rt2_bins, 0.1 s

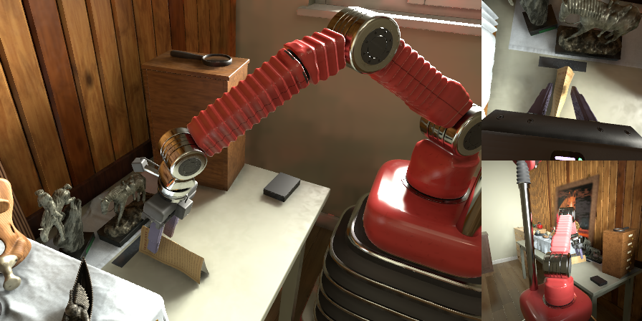R 576 495 794, 30 0 -95, -1 -100 0, 48. Camera 124 983 1416, 38 -76 -53, -89 -46 2

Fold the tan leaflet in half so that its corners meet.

0 137 128 129 128 128 128 154
